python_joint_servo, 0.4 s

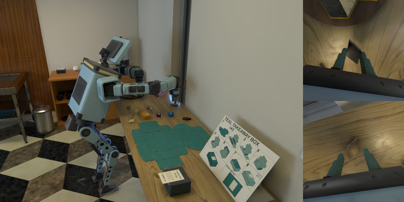R joints 118 34 -95 61 -87 87 -137, 642 -303 47, 0 0 -100, -29 -96 0, 52. L joints 112 6 -82 98 87 -98 -22, 417 -49 75, 1 0 -100, 91 -41 0, 35. Torso joints 410. Base. Camera -517 -1827 880, 47 79 -40, 86 -51 0
right.servo_j([2.060, 0.597, -1.660, 1.064, -1.512, 1.523, -2.388])
right.gripper.move(0.052)
left.servo_j([1.958, 0.101, -1.436, 1.714, 1.513, -1.711, -0.392])
left.gripper.move(0.035)
torso.move(0.410)
base.move(0.000, 0.000, 0.000)

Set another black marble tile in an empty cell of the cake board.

right.servo_j([2.061, 0.597, -1.660, 1.064, -1.512, 1.523, -2.388])
left.servo_j([1.919, 0.391, -1.393, 2.035, 1.543, -1.745, -0.086])
left.gripper.move(0.000)
